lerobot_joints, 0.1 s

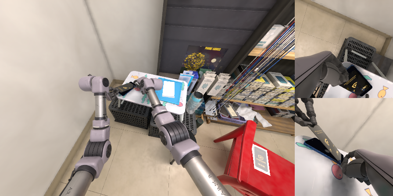R joints 64 -19 29 16 -43 -29, 780 29 561, 25 18 -95, 77 56 31, 0, tips 32 78 94, 26 110 122, 5 40 64, -11 38 59, -27 36 54. L joints 48 -2 77 14 -103 141, 706 191 623, 65 -62 -44, 26 -36 90, 0, tips 15 -43 124, 21 -53 126, 5 -52 125, -12 -43 56, -28 -40 51. Torso joints 45. Base. Head -3 53. Camera 234 -4 1150, 60 -3 -80, -5 -100 0
{"right_j1.pos": 63.7, "right_j2.pos": -18.6, "right_j3.pos": 29.0, "right_j4.pos": 15.5, "right_j5.pos": -43.2, "right_j6.pos": -29.1, "right_grip.pos": 0, "right_thumb_x.pos": 32.4, "right_thumb_y.pos": 78.4, "right_thumb_z.pos": 94.1, "right_index_x.pos": 26.4, "right_index_y.pos": 110.2, "right_index_z.pos": 121.5, "right_middle_x.pos": 5.0, "right_middle_y.pos": 40.0, "right_middle_z.pos": 64.1, "right_ring_x.pos": -11.3, "right_ring_y.pos": 37.7, "right_ring_z.pos": 58.6, "right_little_x.pos": -26.8, "right_little_y.pos": 36.2, "right_little_z.pos": 54.2, "left_j1.pos": 48.2, "left_j2.pos": -2.5, "left_j3.pos": 77.5, "left_j4.pos": 14.5, "left_j5.pos": -103.0, "left_j6.pos": 140.9, "left_grip.pos": 0, "left_thumb_x.pos": 15.3, "left_thumb_y.pos": -43.2, "left_thumb_z.pos": 124.3, "left_index_x.pos": 20.9, "left_index_y.pos": -53.0, "left_index_z.pos": 125.9, "left_middle_x.pos": 5.0, "left_middle_y.pos": -52.2, "left_middle_z.pos": 125.3, "left_ring_x.pos": -11.8, "left_ring_y.pos": -42.8, "left_ring_z.pos": 55.9, "left_little_x.pos": -27.7, "left_little_y.pos": -40.1, "left_little_z.pos": 50.8, "t1.pos": 44.6, "forward.pos": 0.0, "left.pos": 0.0, "turn_left.pos": 0.0, "pan.pos": -3.0, "tilt.pos": 53.2}

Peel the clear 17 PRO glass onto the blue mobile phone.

{"right_j1.pos": 64.3, "right_j2.pos": -18.6, "right_j3.pos": 27.1, "right_j4.pos": 14.5, "right_j5.pos": -41.2, "right_j6.pos": -27.5, "right_grip.pos": 0, "right_thumb_x.pos": 32.3, "right_thumb_y.pos": 78.3, "right_thumb_z.pos": 94.1, "right_index_x.pos": 26.4, "right_index_y.pos": 110.1, "right_index_z.pos": 121.6, "right_middle_x.pos": 5.0, "right_middle_y.pos": 39.2, "right_middle_z.pos": 64.6, "right_ring_x.pos": -11.0, "right_ring_y.pos": 37.8, "right_ring_z.pos": 58.5, "right_little_x.pos": -26.6, "right_little_y.pos": 36.3, "right_little_z.pos": 54.8, "left_j1.pos": 49.5, "left_j2.pos": -3.0, "left_j3.pos": 76.2, "left_j4.pos": 13.1, "left_j5.pos": -104.0, "left_j6.pos": 140.7, "left_grip.pos": 0, "left_thumb_x.pos": 20.4, "left_thumb_y.pos": -74.9, "left_thumb_z.pos": 107.8, "left_index_x.pos": 18.9, "left_index_y.pos": -33.8, "left_index_z.pos": 117.0, "left_middle_x.pos": 5.0, "left_middle_y.pos": -38.4, "left_middle_z.pos": 117.5, "left_ring_x.pos": -11.7, "left_ring_y.pos": -42.8, "left_ring_z.pos": 55.6, "left_little_x.pos": -27.4, "left_little_y.pos": -39.7, "left_little_z.pos": 51.2, "t1.pos": 44.6, "forward.pos": 0.0, "left.pos": 0.1, "turn_left.pos": 0.0, "pan.pos": -3.0, "tilt.pos": 53.2}
